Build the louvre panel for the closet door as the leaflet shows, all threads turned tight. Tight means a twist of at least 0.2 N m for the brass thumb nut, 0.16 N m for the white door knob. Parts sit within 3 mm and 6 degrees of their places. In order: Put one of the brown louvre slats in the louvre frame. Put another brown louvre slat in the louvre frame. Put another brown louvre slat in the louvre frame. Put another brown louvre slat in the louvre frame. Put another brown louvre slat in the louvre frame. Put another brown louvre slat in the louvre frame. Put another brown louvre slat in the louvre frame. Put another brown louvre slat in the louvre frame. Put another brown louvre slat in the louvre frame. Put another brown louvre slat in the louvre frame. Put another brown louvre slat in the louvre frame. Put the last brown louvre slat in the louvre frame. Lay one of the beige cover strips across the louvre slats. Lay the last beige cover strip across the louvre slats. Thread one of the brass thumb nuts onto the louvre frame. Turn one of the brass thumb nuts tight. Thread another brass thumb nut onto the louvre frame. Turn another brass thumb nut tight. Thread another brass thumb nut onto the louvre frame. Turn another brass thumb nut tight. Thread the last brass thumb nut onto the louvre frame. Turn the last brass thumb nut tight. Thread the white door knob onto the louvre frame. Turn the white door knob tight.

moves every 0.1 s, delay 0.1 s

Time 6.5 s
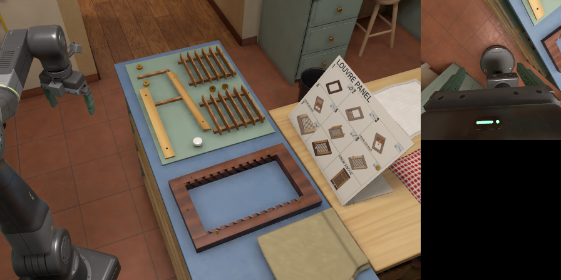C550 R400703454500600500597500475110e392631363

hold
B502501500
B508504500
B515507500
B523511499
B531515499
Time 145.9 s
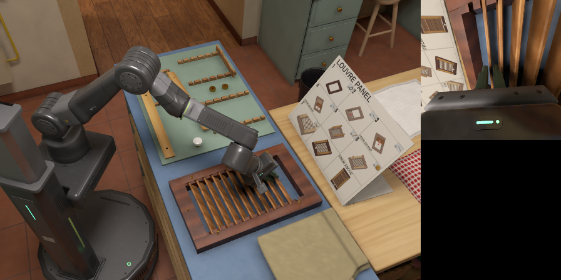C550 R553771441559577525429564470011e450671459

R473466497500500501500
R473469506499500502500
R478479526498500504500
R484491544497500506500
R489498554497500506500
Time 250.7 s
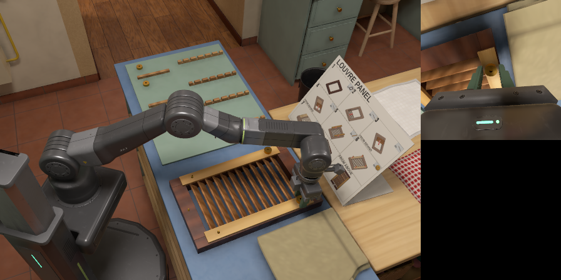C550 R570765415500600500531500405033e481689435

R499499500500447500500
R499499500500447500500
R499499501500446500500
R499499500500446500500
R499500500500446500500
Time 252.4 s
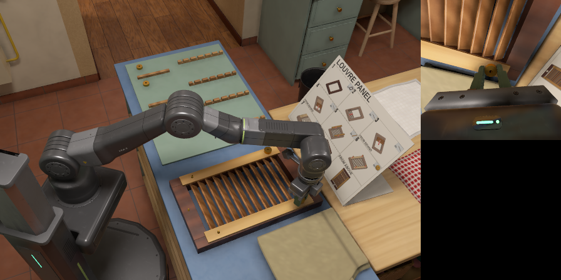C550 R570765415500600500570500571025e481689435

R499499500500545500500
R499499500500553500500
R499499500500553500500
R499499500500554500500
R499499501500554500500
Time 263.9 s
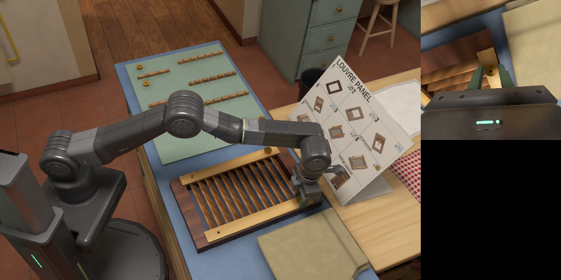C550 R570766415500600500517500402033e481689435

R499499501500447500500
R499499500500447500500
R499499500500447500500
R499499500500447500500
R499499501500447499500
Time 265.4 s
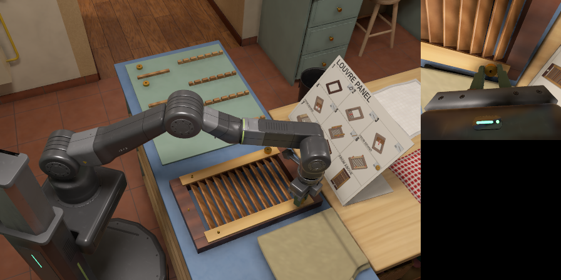C550 R571766415501600500572499570025e481689435

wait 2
R499499501500522500500
R499499501500545500500
R499499501500553500500
R499499500500553500500
R499499500500553500500
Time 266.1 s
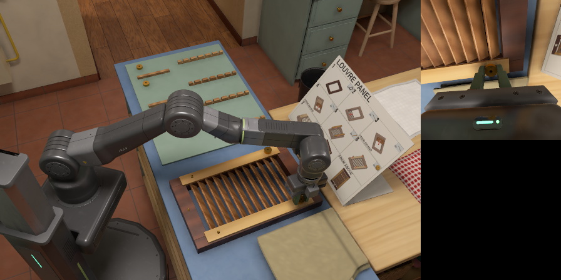C550 R570766415501600500597499524025e481689435

R499499500500553500500
R499499501500553500500
R499499501500553500500
R499499501500553500500
R499499500500553500500
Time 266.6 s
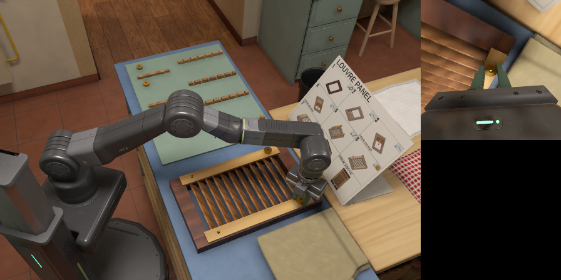C550 R570766415500600499573499432025e481689436

R499499500500553500500
R499499500500553500500
R499499501500553500500
R499499501500553500500
R499499501500553500500
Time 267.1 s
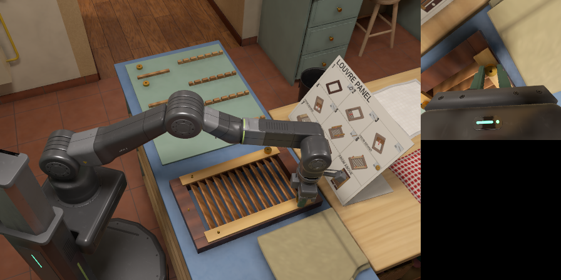C550 R570766415500600499482499402025e481689436

R499499500500553500500
R499499500500553500500
R499499500500553500500
R499499501500553500500
R499499501500551500500
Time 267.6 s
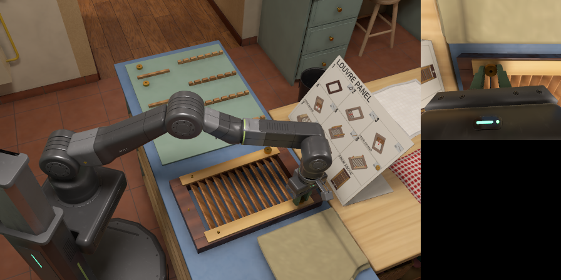C550 R570766415499600500408499461025e482690435

R499499501500538500500
R499499501500524500500
R499499500500518500500
R498499500500517500500
R498499500500516500500
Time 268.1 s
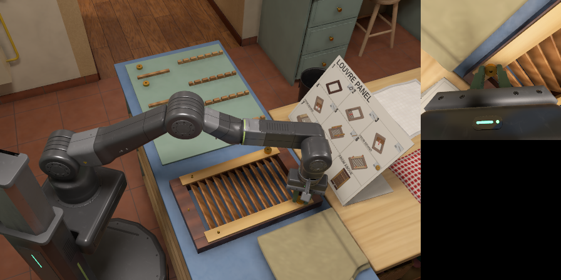C550 R570766415499600500403499524025e482690435

R499499501500516500500
R499499501500517500500
R498499500500517500500
R498499500500517500500
R498499500500517500510
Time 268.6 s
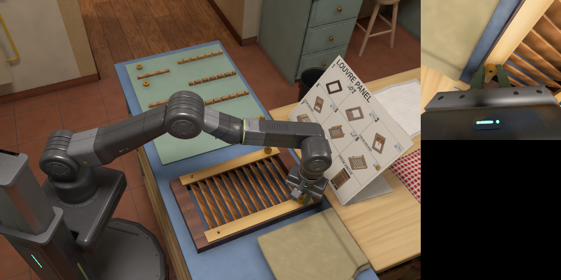C550 R571766415500600501414500551025e481689435

R498499501500513500507
R498499501500507500500
R498499500500504500500
hold
R499499500
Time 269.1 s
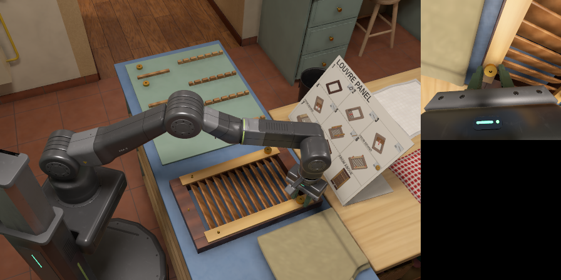C550 R570766415500600501425500566033e481689435

hold
hold
hold
R498483501500499500500
R496467504500498500509
R486467516500493500500
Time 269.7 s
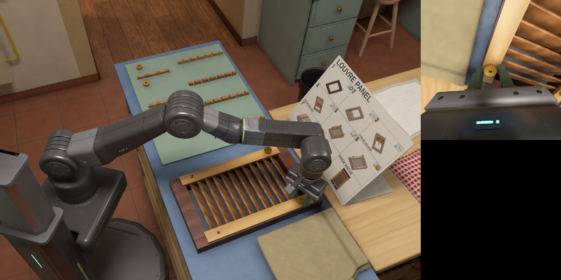C550 R570764415500600501425499566033e481688435

R475479529500488500500
R467490537500484500500
R464498539500482500500
R464501540500482500500
R464501541500482500500
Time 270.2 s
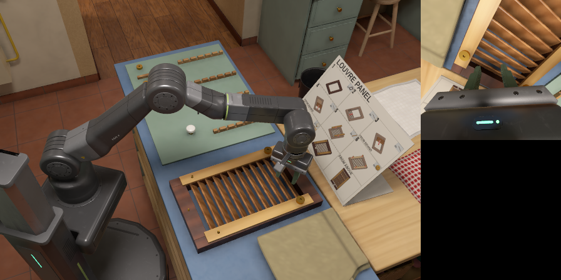C550 R557754430500600501412500547042e469670443

R464501541500482500500
R464501540500483501500
R464501540500483501500
R464501541500482500500
R464501541500482500500
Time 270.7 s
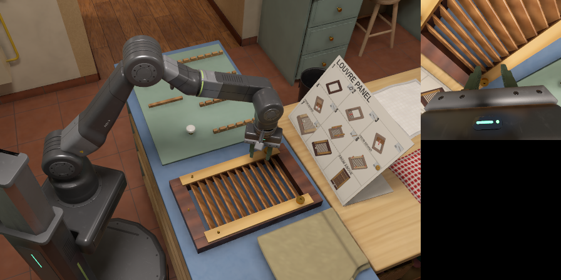C550 R538755452500600500401500516042e454657453

R464501540501482500500
R464501540501482500500
R464500540500482500500
R464501540500482500500
R464501540500482501500
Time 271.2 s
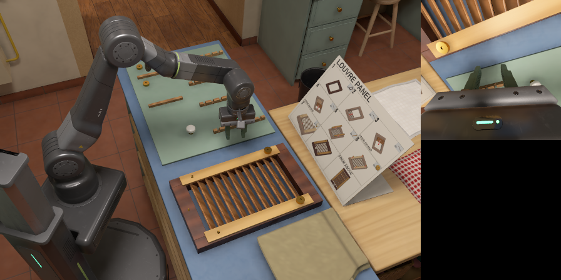C550 R519756475500600500402500481042e441649461

R464501540500482501500
R464501540501483500500
R464501540501483500500
R464501540500482500500
R464501541500482500500
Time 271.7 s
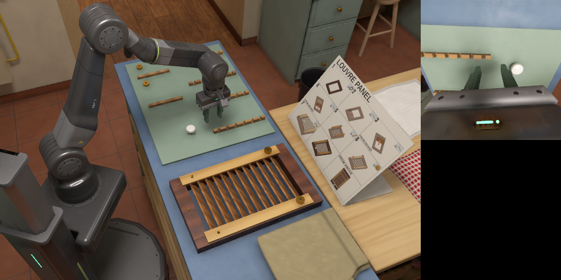C550 R500757497500600500413500450042e429645469

R464500540501482500500
R464501539501482501500
R464501540500482501500
R464501540500482500500
R464501540500482500500
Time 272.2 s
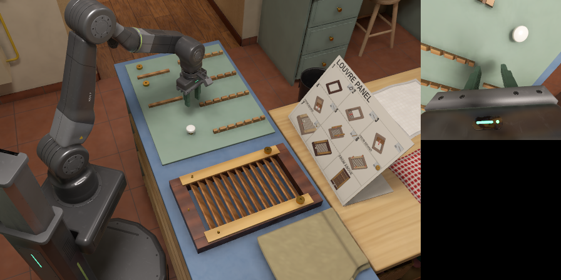C550 R481758519500600500436500423042e420644477

R464501539501483500500
R464501540501483500500
R464501540500482500500
R465501540500482500500
R465501539501482500500
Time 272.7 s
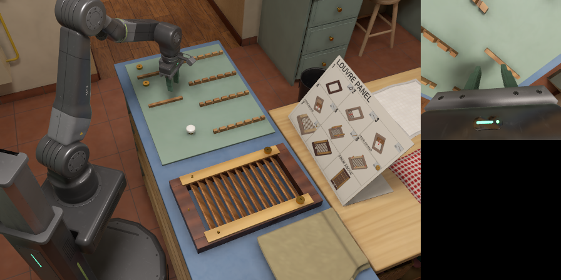C550 R462759542500600499465500406042e412645486

R464501539501482501500
R464501540500482501500
R465501540500482500500
R465501539501482500500
R464501539501483500500
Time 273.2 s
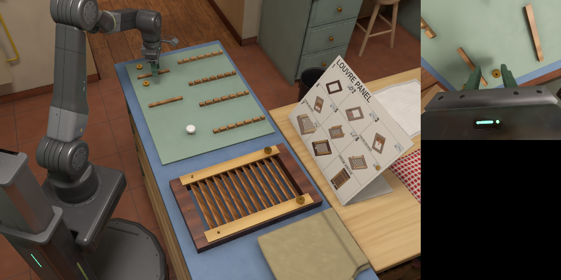C550 R445760562500600499495499400042e404650497

R465501539500483500500
R467503537500483500500
R475507528501487500500
R483510519501491500500
R492506509
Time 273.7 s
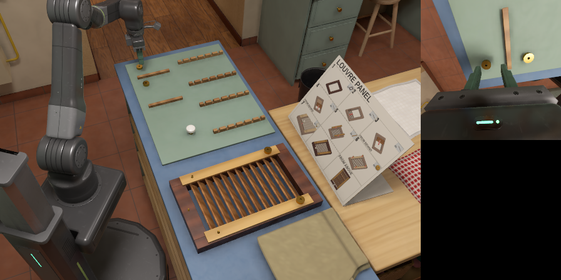C550 R425762584501600500528499404042e396657509

hold
R500499499
hold
hold
hold
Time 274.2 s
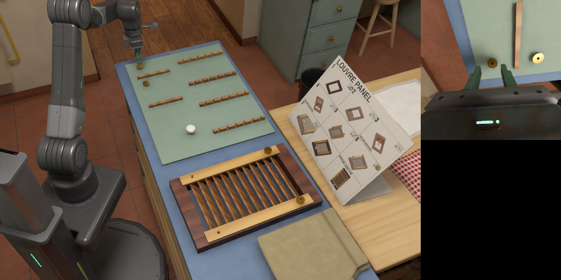C550 R423764587501600500532500405042e395658511

R501499498
R502499498
hold
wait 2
R499510497500501501500
R498520496500502501500
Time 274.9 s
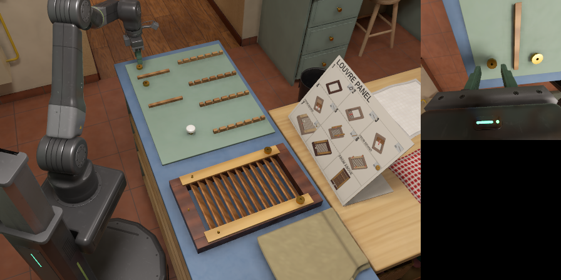C550 R424764586501600500532500405042e396658511

R499523497
R499519498500501500460
R500511499500501500460
R500503499500500500460
hold
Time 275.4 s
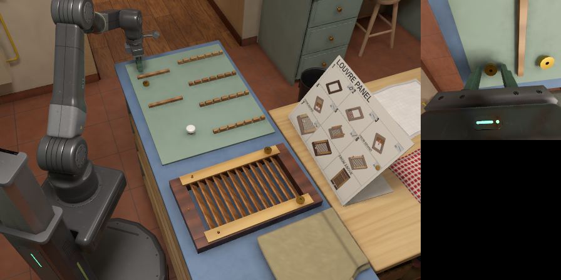C550 R423774586500600500530500404042e396662514

R500499499500500500460
hold
hold
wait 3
R499481499
R500462498
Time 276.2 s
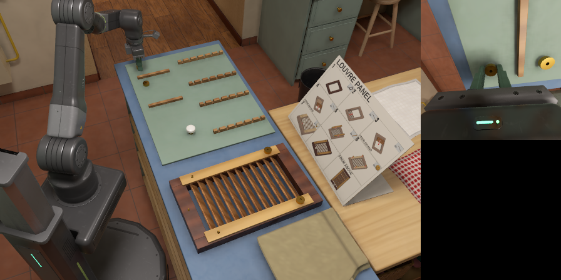C550 R423774586500600500530500405025e396662514

R502450494501498500500
R505452488500494500500
R511465473500486500500
R517482459500479500500
R520493452500475500500
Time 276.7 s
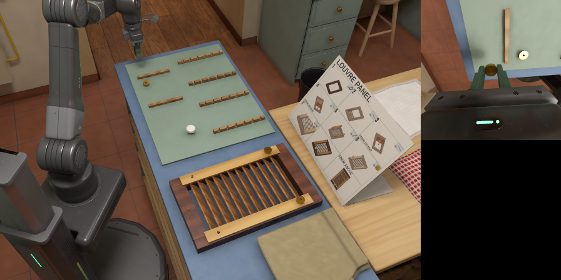C550 R425752580500600500540500408025e396651502

R521498450499474500500
R521500449499474500500
R521501450499473500500
R520500450500473500500
R520500450500474500500
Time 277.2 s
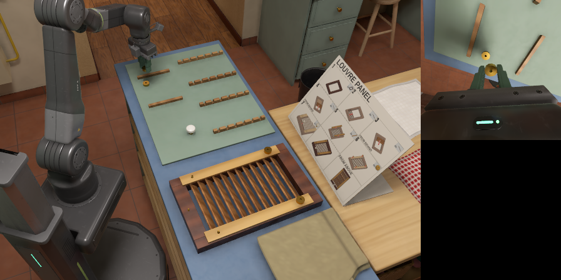C550 R437751553499600500578500438025e399642485

R521500449500474499500
R521500450499473499500
R520500450499473500500
R520500450499473500500
R521500450500474499500
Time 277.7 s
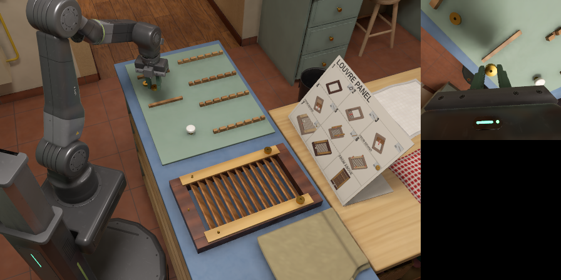C550 R447751529500600500598500478025e401636470

R521500450500474499500
R520500450500473500500
R520500451499473500500
R521500450499474499500
R521500450499474499500
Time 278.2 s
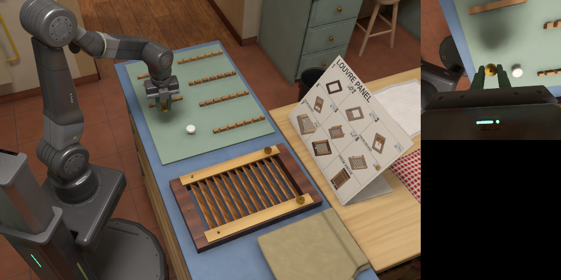C550 R459752499499600500595500532025e402634458

R520500451500473500500
R520501451500473500500
R521500451499473499500
R522500451499473499500
R522500451499474500500
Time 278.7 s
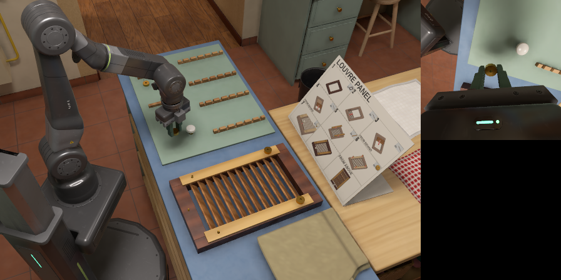C550 R470752472500600500567500574025e404633451

R521500451500474500500
R521500451500474499500
R520500453499475499500
R517500461499479499500
R512500472499484500500
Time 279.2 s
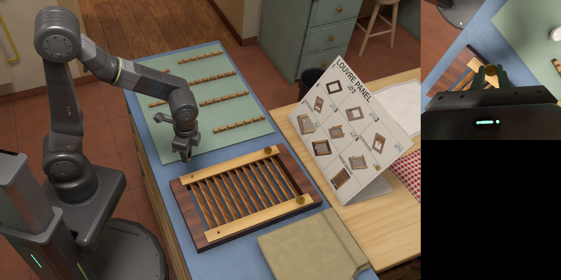C550 R481753447500600501529499596025e411634445

R507500485499491500500
hold
hold
hold
hold
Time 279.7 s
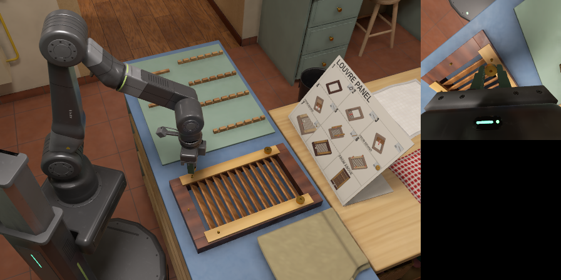C550 R485753437500600500510500599025e414635444

hold
R499499501
R498499502
hold
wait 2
R499512500
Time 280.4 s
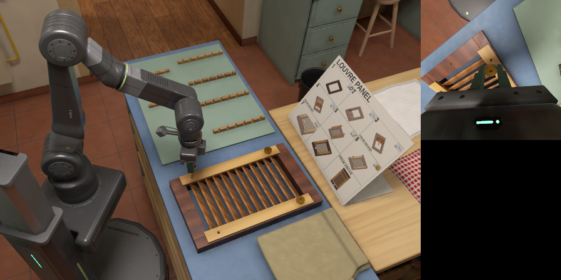C550 R485753438500600500510500599025e414635444

R499524501501500500500
R500524501
R500517500
R499511500
R498508501
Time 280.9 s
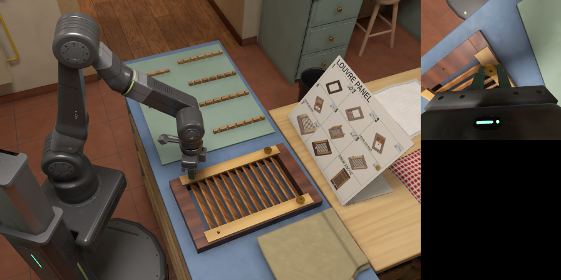C550 R485762438500600501510500599025e421637445

R499504501
hold
hold
R500500500500523500500
R500500500500545500500
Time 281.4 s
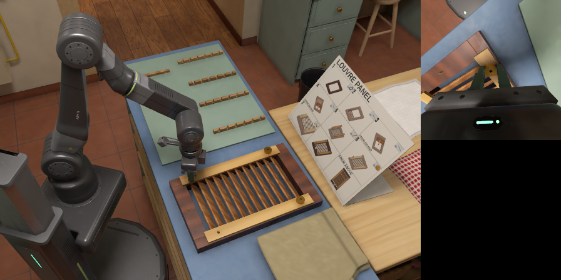C550 R485764438500600500510500599025e423638445

R500500500500554500500
R500500500500555500500
R500500500500555500500
R500500500500555500500
R499500500499555500500
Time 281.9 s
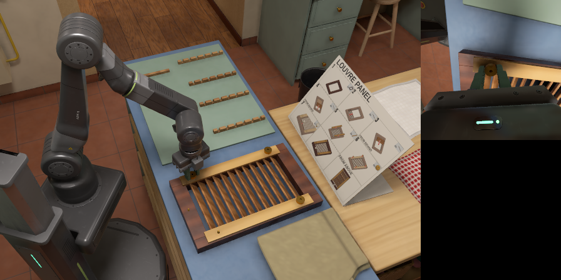C550 R485764438500600501586500550025e423638445

R499500500499555500500
R499500500500555500500
R499500500500555500500
R499500500500555500500
R499500500500554500500
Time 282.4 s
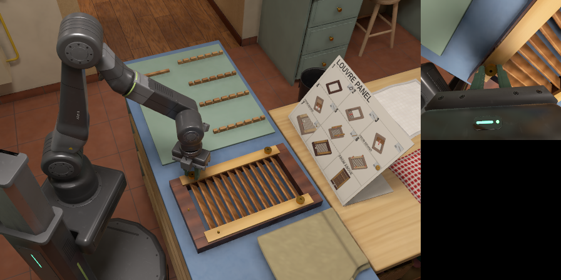C550 R485764438500600500588500452025e423638445

R499500500500554500500
R499501500500554500500
R499501500500555500500
R499501500500555500500
R499501500500555500500
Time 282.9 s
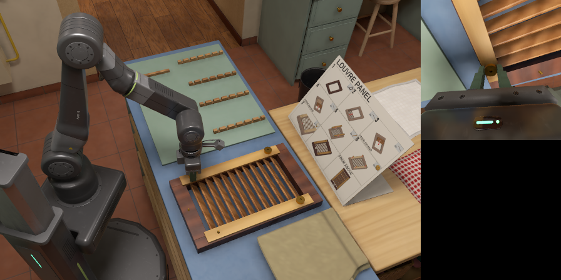C550 R485765438500600500515500401025e423638445

R499501500500554500500
R499501500500554500500
R499501500500555500500
R499501501500555500500
R499501501500555500500
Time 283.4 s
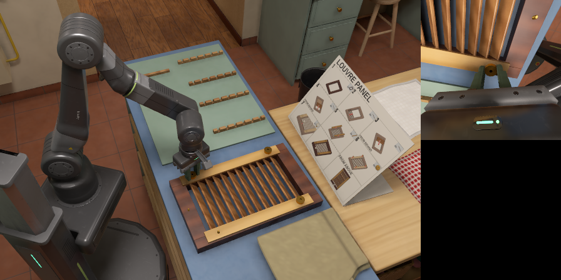C550 R485765438500600500423500436025e423638445

R499501501500555500500
R499501501500554500500
R499501501500554500500
R499501501500555500500
R499501501500555500500
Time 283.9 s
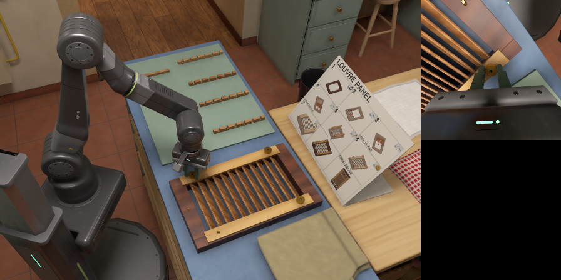C550 R485765438500600500409500542025e423638445

R499501501500551500510
R499501501500535500508
R500501501500517500500
hold
R499500500500501500500
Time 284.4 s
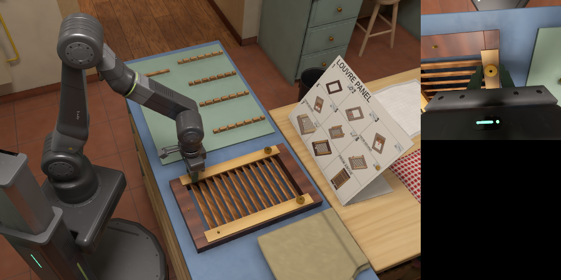C550 R485765438500600500461500592035e423638445

hold
hold
hold
hold
R499500501500478500500
R499500501500455500500
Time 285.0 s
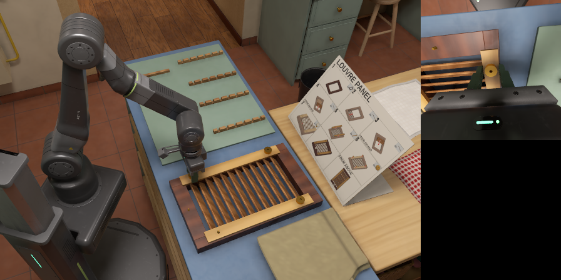C550 R485765438500600500459500591033e423638445

R499499500500447500500
R499499500500447500500
R499500500500446500500
R499500500500446500500
R499499500500447500500
